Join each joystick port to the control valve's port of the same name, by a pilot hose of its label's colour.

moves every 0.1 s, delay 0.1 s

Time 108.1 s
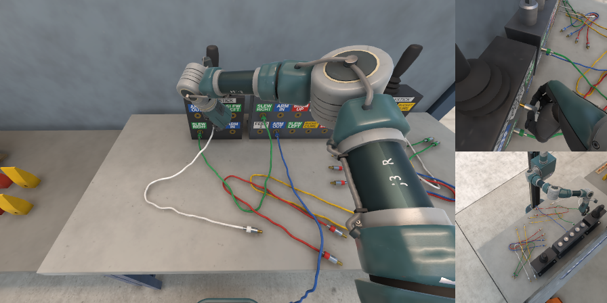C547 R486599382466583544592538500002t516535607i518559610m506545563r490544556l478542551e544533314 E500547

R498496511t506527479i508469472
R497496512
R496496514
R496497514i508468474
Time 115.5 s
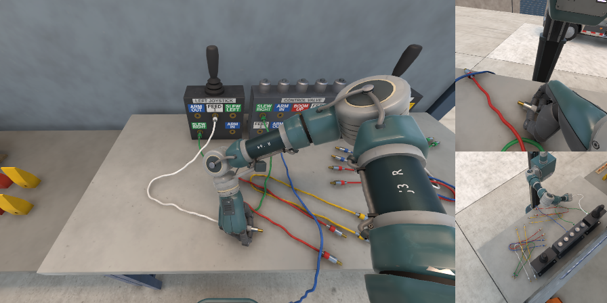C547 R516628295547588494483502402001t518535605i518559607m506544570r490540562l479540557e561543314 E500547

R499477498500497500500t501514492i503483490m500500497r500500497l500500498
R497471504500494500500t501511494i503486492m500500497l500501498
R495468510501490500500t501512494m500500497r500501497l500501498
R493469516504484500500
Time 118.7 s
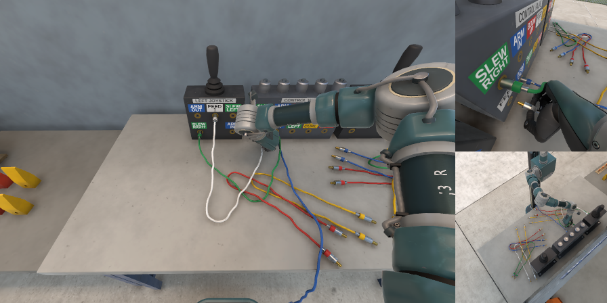C547 R532619376485587547599517501002t517535606i518559608m506545562r490543555l478542550e571537309 E500547

R499503508495500501500
R499501506
R499501505499499500500
R499500506
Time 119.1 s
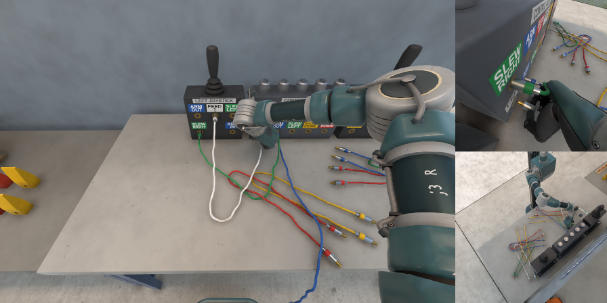C547 R531620379485590541599517499002t518535606i518559608m506545563r490543556l478542551e569538310 E500547

R499500506
R499499506
hold
hold
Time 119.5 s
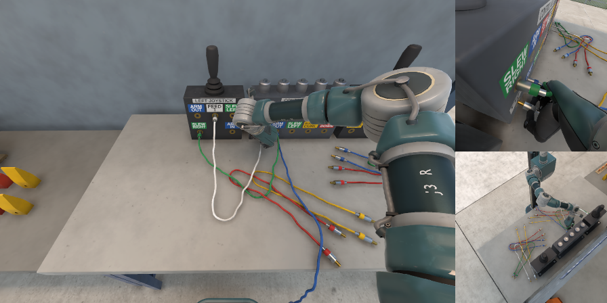C547 R531621381485590541599517500002t518535606i518559608m506545563r490543556l478542551e568539311 E500547

hold
R500500503500500501500
R499501503502500501500
R500501503503501500500
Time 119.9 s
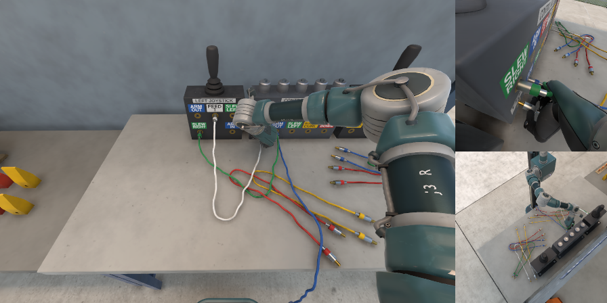C547 R531621382484589543598518500002t517535606i518559608m506545563r490543556l478542551e568539311 E500547

R500501504503501500500
R500501503502500500500
R500501503
hold
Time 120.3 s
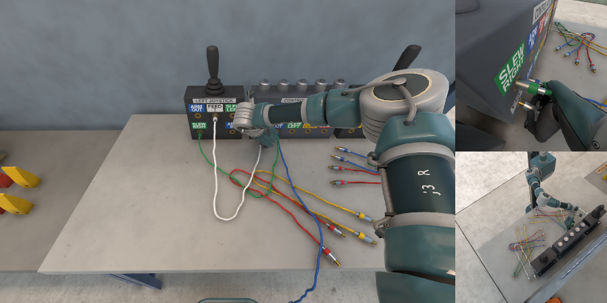C547 R531621382485587547599517500002t517535606i518559608m506545563r490543556l478542551e568540312 E500547

hold
R499498502502500501500
R499495502504500501500
R499494502505500501500
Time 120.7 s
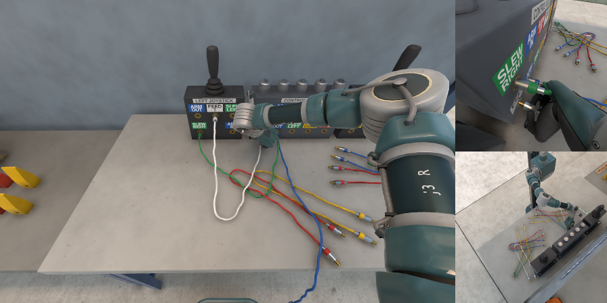C547 R531621382485586549599517500001t517536606i518559608m506545563r490543556l478542551e568540311 E500547

R499493502506500501500
R498494505
R497494508502500500500
R495495512
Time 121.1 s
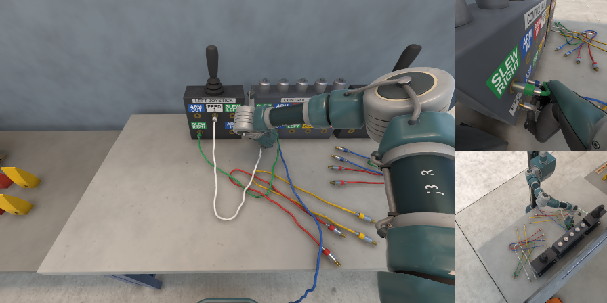C547 R531620383485583554598517501002t516536606i518560609m506545563r490543556l478542551e569539311 E500547

R494495514
R494494515
R493494517
R493495517
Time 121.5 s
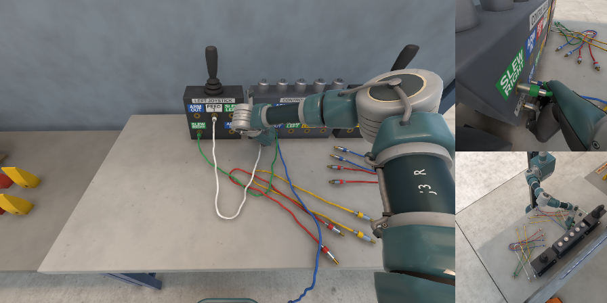C547 R530620386485583554598518500001t515537605i518561609m506545563r490543556l478542551e566540313 E500547

R493495517
R495495516t508525482i508468476
R497494514
R498495510
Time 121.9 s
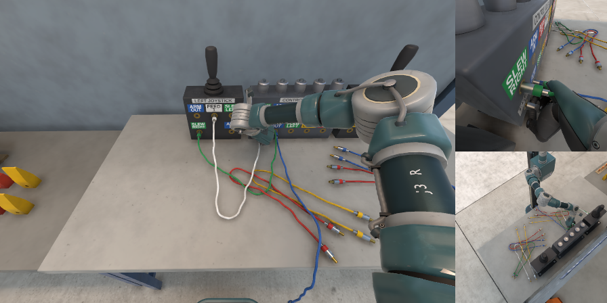C547 R529620388485582555598518500000t514538604i518562609m506545563r490543556l478542551e565541314 E500547

R498496507
hold
hold
hold
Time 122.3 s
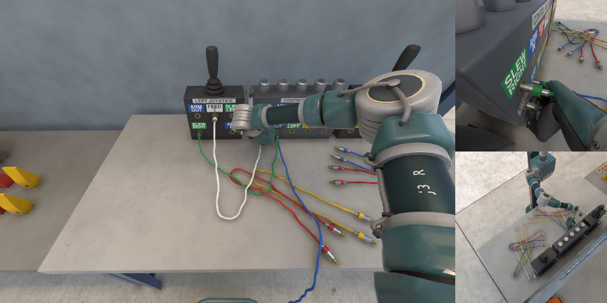C547 R530620387485582556598518500000t515538604i518562609m506545563r490543556l478542551e566540312 E500547

R498497502t507522485i507471479m500499501l500500501
R500499497t505511495i504482489m500499505r500500503
R500499497t503497501i501498497m500500506r500496506l501498505
R499498497t501491503i499504499m500498508r500498505l501498508
R498498494t501490503i499505499
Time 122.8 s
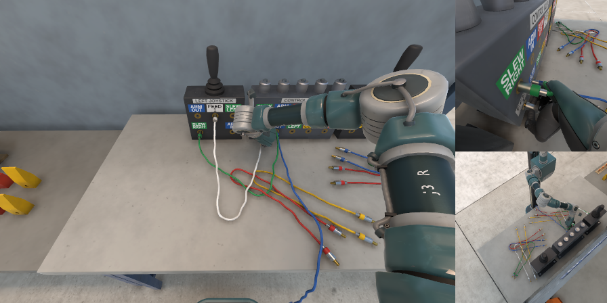C547 R531620385485582556598518501001t516536605i518561608m506544567r490542559l478541552e568540311 E500547

R498498490t501491503i500505500m500499505r500500503l500499504
R500498487497499500500t500497500i499503500m500500504
R501498487496499500500t500501499i500502500m500501504r500500502
R502498492496500500500m500501502r500500502
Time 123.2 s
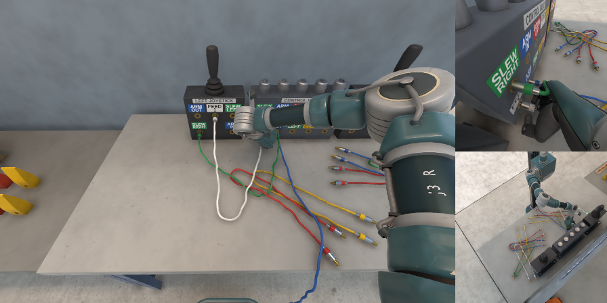C547 R531619381485583554598518501013t518526608i517567608m506543573r490540563l478539559e570539310 E500547

R502498496496500500500m500501500r500500502
Ri500499500
Rr500500501
hold
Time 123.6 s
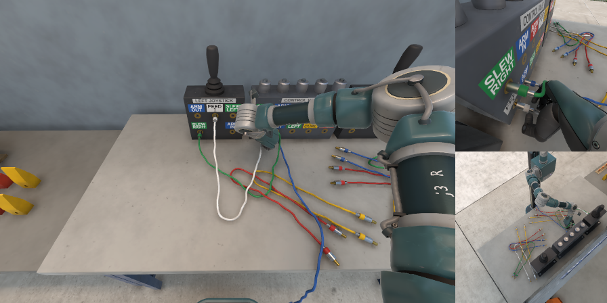C547 R532619379484585550598518500012t517528607i517567607m506544575r490540565l478539559e571538309 E500547

hold
R498499500i500499501
hold
R498499499i500499500
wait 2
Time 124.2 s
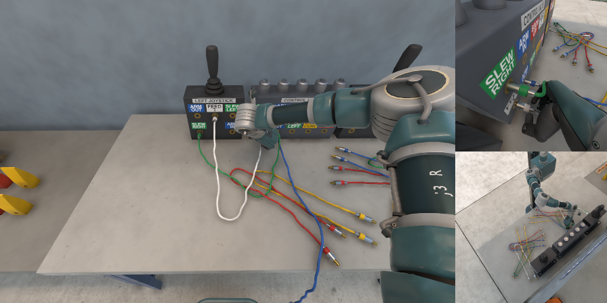C547 R531619379484585550598518500011t517528607i517565608m506544574r490540566l478539559e571538309 E500547

hold
Rt500505500i500495500
Ri501495500
Ri501495500
Ri501495500
Rt500501500i500495500
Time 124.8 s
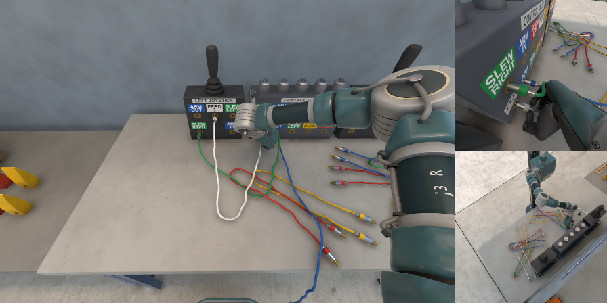C547 R531619379484585550598518500005t517533607i518561608m506544574r490540566l478539559e571538309 E500547

Rt500502500i500495500
Rt501502498i501495498
R498500499t502513493i503487492m500500497r500500498l501501498
Rt503522486i505479485r500500497
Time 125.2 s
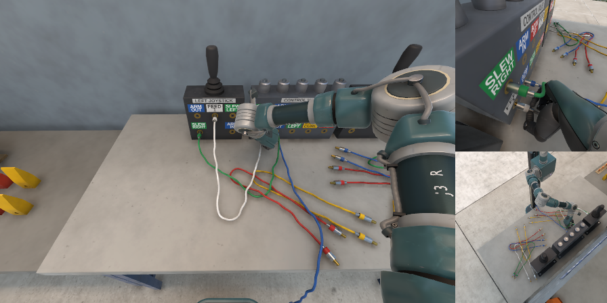C547 R532619379484585550598518500003t517533607i518558609m506544574r490540566l478539559e571538309 E500547

Rt503525484i505477483m500500497l501501497
R499499500m500500497r500500497
R499499502m500500497r500500497l500500498
R498498505t503525483i505476482m500500497l500500498
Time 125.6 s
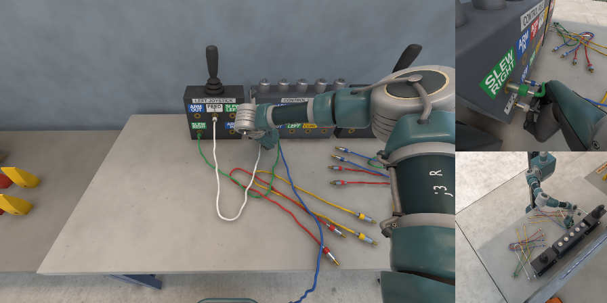C547 R531619379484585550598518500002t518534607i518558609m506544571r490540563l479540556e571538309 E500547

R498498509m500500497r500500497l500500498
R497498512
R497498514i506475481m500500497r500501497l500501498
R497498514
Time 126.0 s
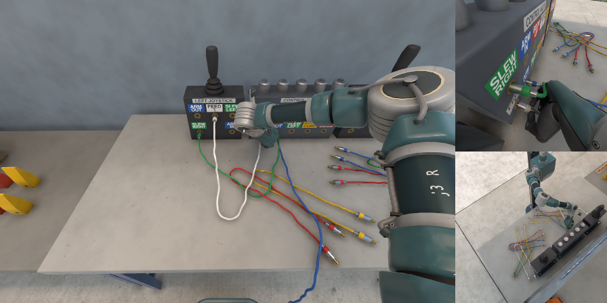C547 R531619381484585550598518500002t515534607i518558610m506544567r490540560l479540554e569539311 E500547

R497498513m500500497l500501498
R496497511i506474480m500501498r499501498l500501498
R495497510
R494497510
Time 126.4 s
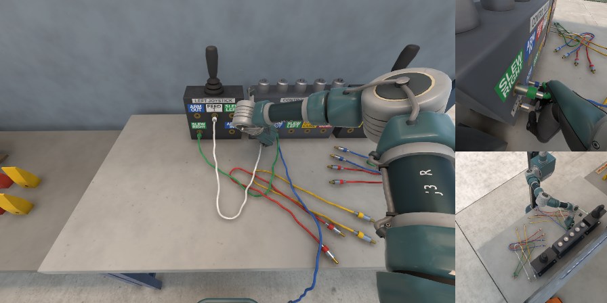C547 R531619384485586549598518499001t512535606i518559610m506544564r490541557l478541552e568539312 E500547

R493497510
R495497505
R498497499e503495498
R500498497e504493497
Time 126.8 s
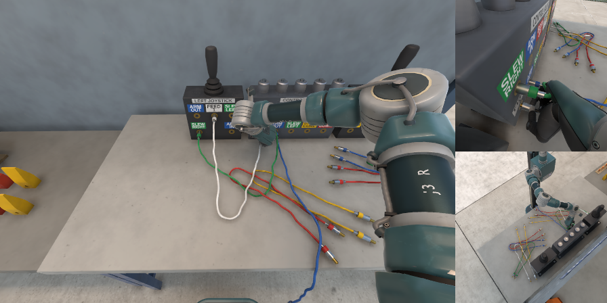C547 R530619384485585550598518499002t513535606i518559610m506545563r490542556l478542551e567540312 E500547

R500498497e503496498
Re503501499
hold
hold
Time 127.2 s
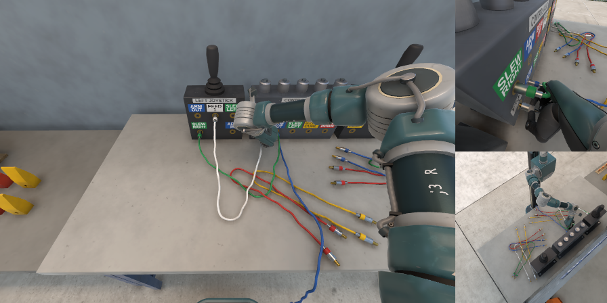C547 R531619382485585550598518500002t515535606i518559610m506545563r490542556l478542551e569538310 E500547

R499498499t506521486i506476482r500501500l500500501
R499498498t504511493i503487490m500499504r500500503
Rt503498499i500501496m500500507r500499508l500499504
R500499498t502494501i499506498m500499510r500499506l501498505
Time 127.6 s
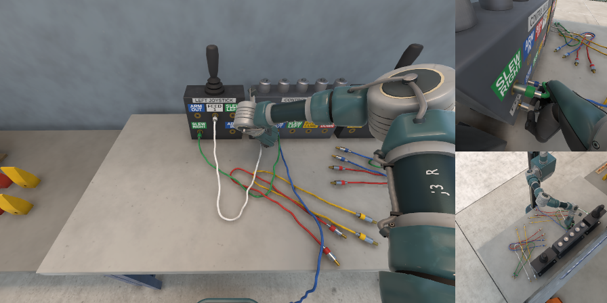C547 R531619381485585550598518500002t516534606i519559610m506544565r490542558l478542552e569538310 E500547

R499499497t502493501i498507498
R499500495t501494501i499507500m500500502r500500502
R500500494t500498500i499505500m500500501r500500502l500500502
R499500494i499503500r500500502
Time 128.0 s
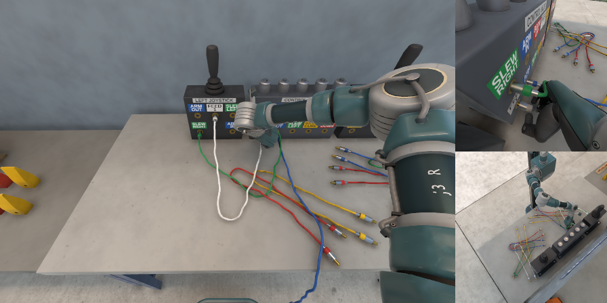C547 R531618380484585550598518500013t518528607i518566607m506544573r490541563l478540556e570537310 E500547

Rr500500502l500500502
R498500498500499499500
Ri500499500r500499501
hold
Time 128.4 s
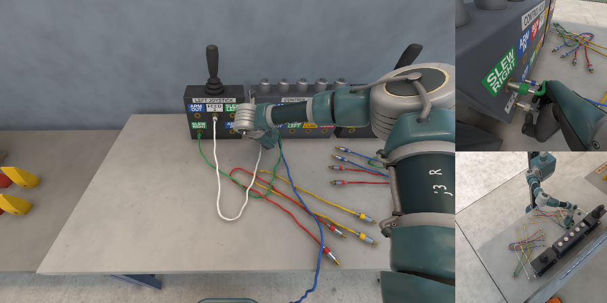C547 R531619379485585550599517501013t517528607i517568607m506544574r490541566l478540559e570537309 E500547

Ri500498500l501499501
Ri500498500
Rt500502500i500498500
Rt500504500i500495500
hold
Ri500495500
Rt500502500i501495500
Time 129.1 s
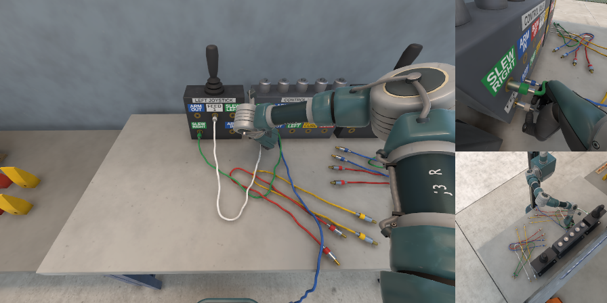C547 R531619379485585550599517501007t517531607i518563608m507544574r490540566l479539560e570537309 E500547

Rt500502500i501495500
Rt500502500i500495500
R499499499t500503500i500501500
Rt500502500
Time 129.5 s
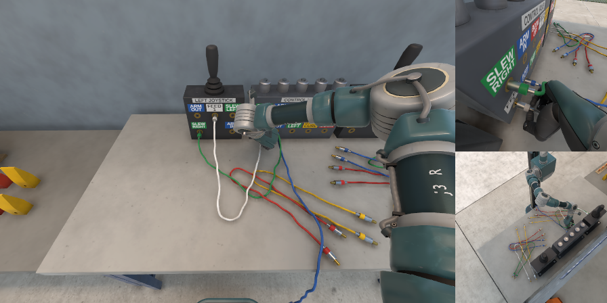C547 R531619379485585550599517501003t517533607i518559608m507544574r490540566l479539560e570537309 E500547

Rt501508495i502491495m500500499r500500499l500500499
Rt502516490i503482489m500500497r500500497l500500497
Rt503522485i505476484l501500497
Rt503523484m500500497r500500497
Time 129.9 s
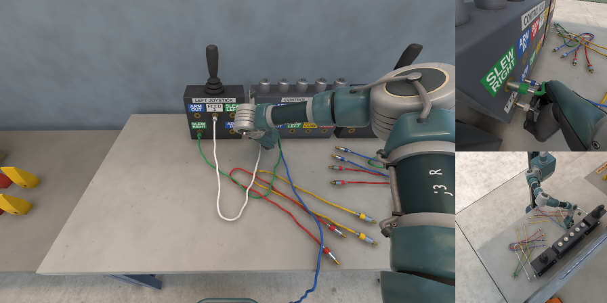C547 R531619379485585550599517501002t518534607i519559608m507544573r490540565l479539558e570537309 E500547

R499498501500500500500m500500497r500500497l501501497
R499498503t503524483i505476482m500500497
R498498507m500500497r500500497
R498498512m500500497r500501497l500500498
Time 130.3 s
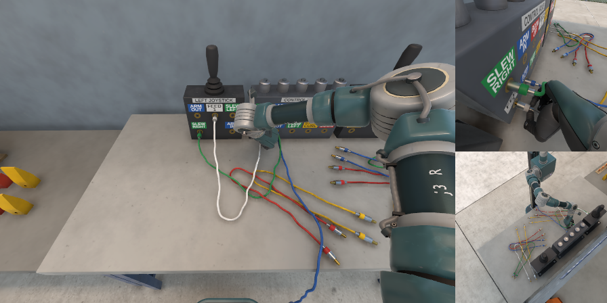C547 R531618380485586550599517501002t517534607i518559609m507544568r490540561l479540555e570537310 E500547

R497498514
R497498515m500500497r500501497l500500498
R498497514
R499498514
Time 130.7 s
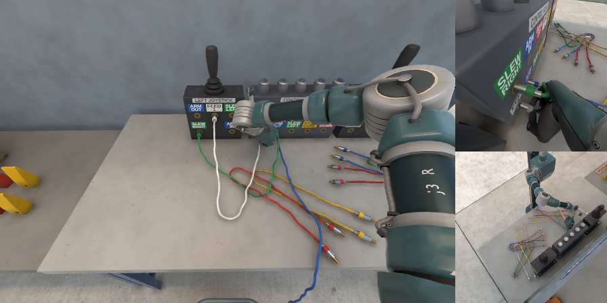C547 R531618383485586549599517500002t511535606i518559609m507544565r490541558l479540552e568538312 E500547

R498498512m500501498r500501499l500501499
R496497510
R494497510
R493497510r500501499l500501499
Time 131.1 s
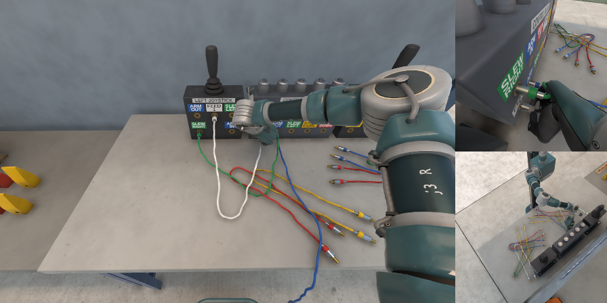C547 R531618384485586550599517500002t510535605i518560609m507545563r490542557l478541551e567539312 E500547

R491498510
R490498510
R492500510
R495501509
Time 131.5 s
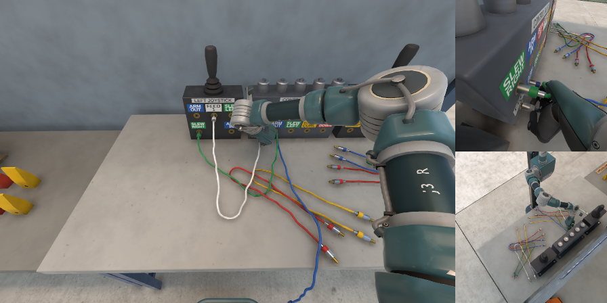C547 R529618384486585550599517499001t512537605i518561610m507545563r490542556l478542551e566539312 E500547

R497500509
R498499507
R499498501
R500497495
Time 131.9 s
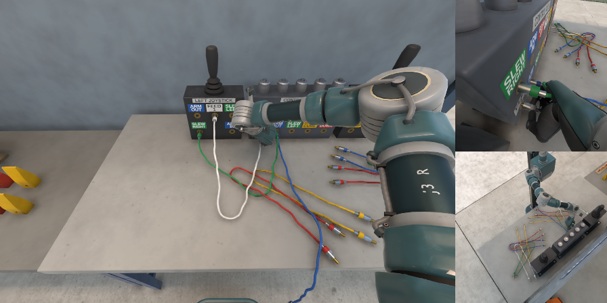C547 R530619384485585550599517500001t514536605i518561609m507545563r490542556l478542550e567539312 E500547

R500497494
hold
hold
hold
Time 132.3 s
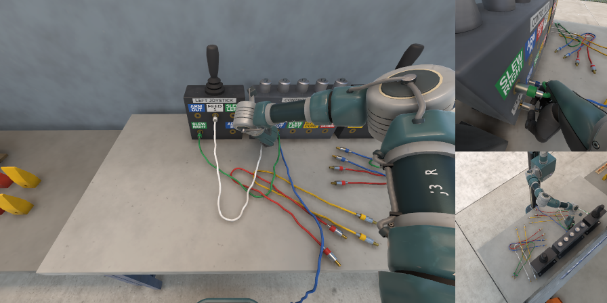C547 R531618382485585550599517500002t516536606i518560610m507545563r490542556l478542550e569538310 E500547

hold
R499499498t505521486i506475482r499501500l500500501
R500500497t503512494i503484489m500499504r499500503
Rt502500499i500498496m500498508r500499504l501498505
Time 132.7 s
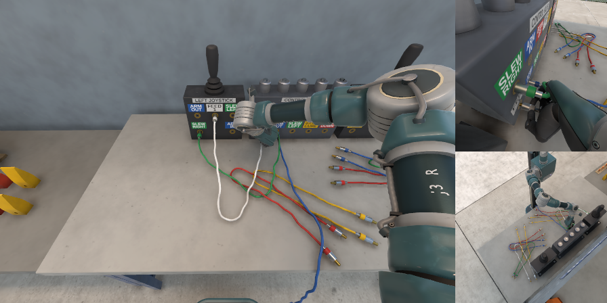C547 R531618382485585550598517501002t516536606i518560609m507545563r490543556l478542551e569538310 E500547

Rt501493502i499505498m500499507r500498508l501498508
R500499496t501492502i499506498m500500506r500499504
R500499495t501492502i499507500m500501505l500499504
R500500494t500498499i499505500r500500502
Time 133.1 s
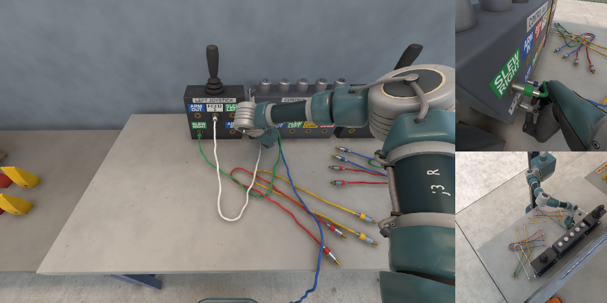C547 R531618381485585550599517501010t517529608i518564607m507543571r490541563l479539558e570538310 E500547

R499500494r500499503
Rl501500501
hold
Ri500499501
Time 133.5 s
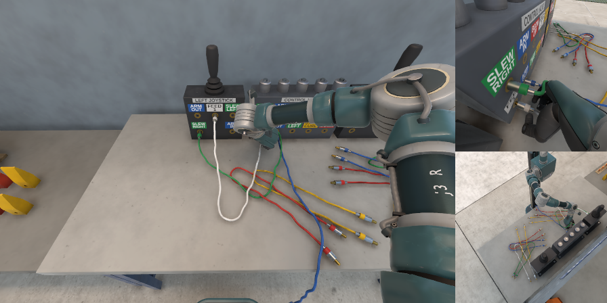C547 R531618379485585550599517501013t517528606i517567608m507544574r490540566l479539560e570537309 E500547

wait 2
Ri500499500
Rt500502500i500497500
Rt501504500i501494500
hold
Rt500503500i501494500
Ri501494500
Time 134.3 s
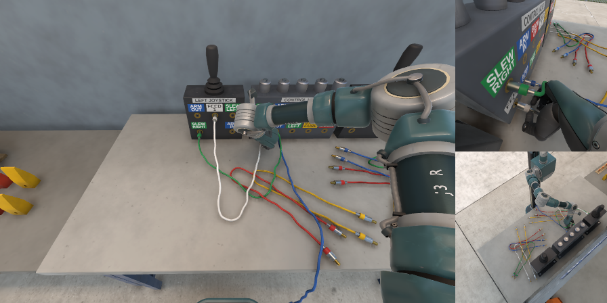C547 R531618379485585550599517501006t518531606i518562608m507544574r490540566l479539560e570537309 E500547

Rt500502500i501494500
Rt500502500i501494500
Rt500503498i500495497
Rt501514493i502486491m500500497r500501498l500500498
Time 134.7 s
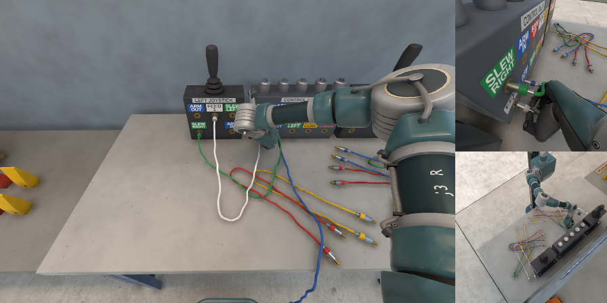C547 R531618379485585550599517501003t518532607i519557610m507544574r490540566l479539560e570537309 E500547

R498499499500500500500t503523486i505478483r500500497
R499499499t503525484i505476481m500500497l501500497
R499499501t503525483m500500497r500500497l501501497
R499499503i505476481m500500497r500500497
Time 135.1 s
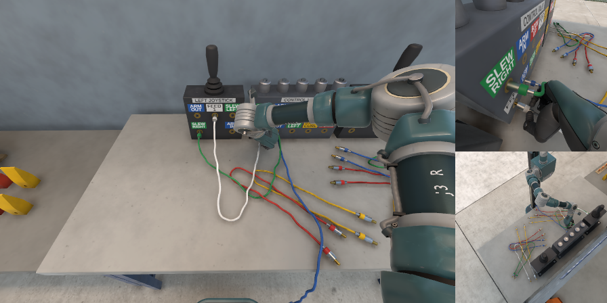C547 R531618379484585550598517501003t517533607i519557609m507544571r490540563l479539557e570537309 E500547

R498498507m500500497l500500498
R497498512m500500497r500500497l500500498
R497498516
R497498519t506525482m500500497r500501497l500501498
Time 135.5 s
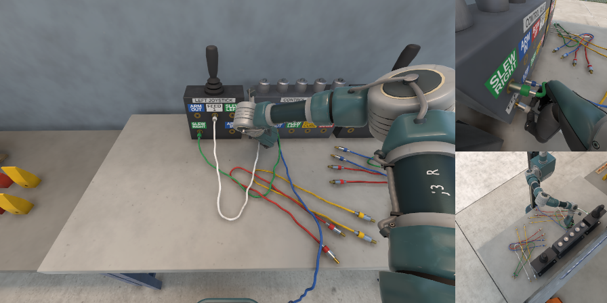C547 R531618382485586549599517501002t514533607i518557609m507544567r490540560l479540554e569538311 E500547

R497499518t507524484i505477483m500500497l500501498
R497499508t506518489i504483488m500500497r500501498l500501498
R496498504t502495503i499501503m499499509r500499508l501499507
R495499503i500498502
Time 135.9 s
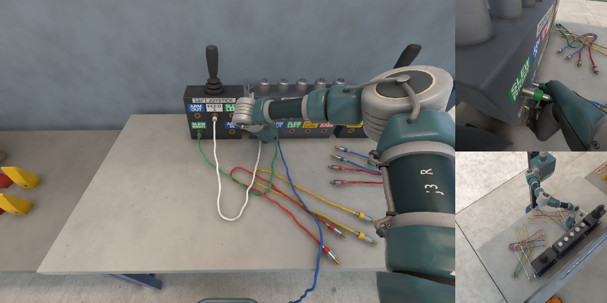C547 R531617386484585551598518501000t515540604i520550605m507544564r490541557l478541552e567539311 E500547

R493500503t503501500i500499500
R492502502t502505499i500498500m500501501r500501501l500500501
R493503502t501507498i500497499m500501498r500501498l500500498
Rt501506498
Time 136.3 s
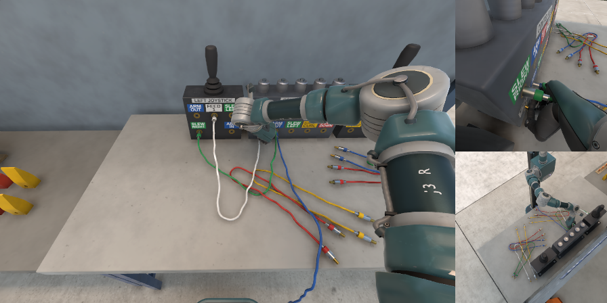C547 R530617386484584552598518501000t517538605i520550606m506543573r490540565l479539559e566539312 E500547

Ri501496499m500500498r500500498l500500498
R499500500500500500500t501506497i501495498m500500498r500500498l500500498 B500500500
Rt501507497
Ri501494497l500501499
Rt502508496i501493496m500500499r500501499l500501499
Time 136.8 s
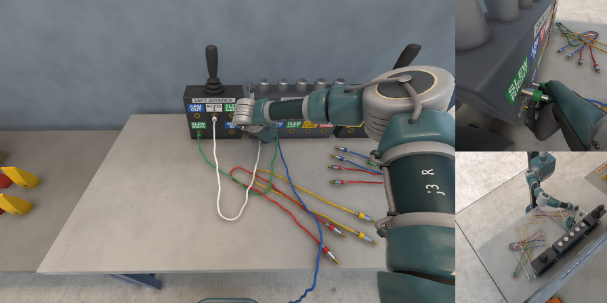C547 R530617386484583553598519501000t517539605i520550606m506544570r490540562l479539556e568539311 E500547

Rm500500499
Rt502509495i502492495m500500499r500501499
R497500499
R497499497497499499500t501504498i500498498m500500501r500499501l501499501
R498497494495499500500t501495501i499509500m500499503r500499503l500500502
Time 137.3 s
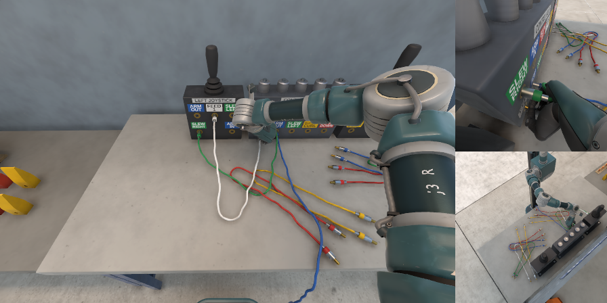C547 R530617385484583553598518501000t517539605i520550606m506544569r490542561l478540555e568538311 E500547

R499497490494499500500t501489502i498515501m500499504r500498504l500500502
R500497488494499500500t500489503i498516502l500500502
R501499486495499500500t500492502i498513502m500500502r500500502
R501501487495499501500t500497500i499508501m500501502l500500501
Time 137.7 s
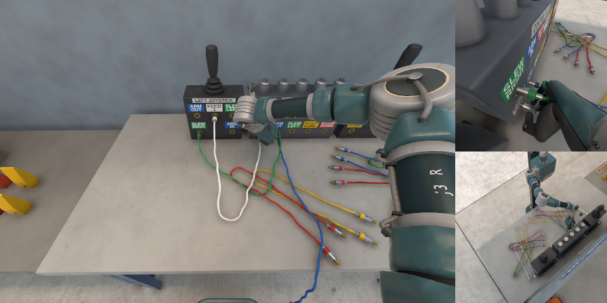C547 R530616381483586547598519501009t518530607i518565608m506543572r490539565l479540558e570537310 E500547

R501503491495499501500l500500501
R500503495t500500499
Ri500499500l500499501
R499501498
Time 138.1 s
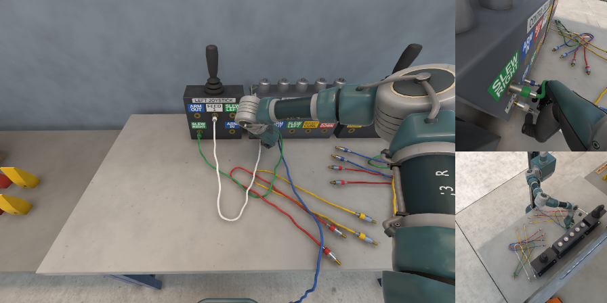C547 R531617378481588543598520501014t518528607i517570608m506544574r490540566l478540559e572537309 E500547

Ri500497500
hold
R499500499i500497500
R498503499i500498499
R497505499i500498499
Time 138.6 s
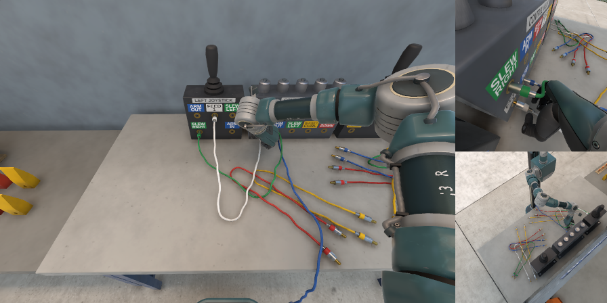C547 R531618378481589543598520501012t518528607i517567608m506544574r490540566l478539559e572537309 E500547

R497504498
hold
hold
hold
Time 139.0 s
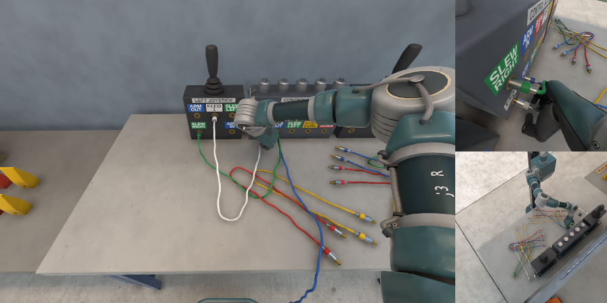C547 R530619378481589543598520501011t518528607i517565607m506544574r490540566l478539559e571538309 E500547

Rt500503500i500497500
Rt500504500i501495501
Rt500504500
Rt500503500i501495500
Ri500495500
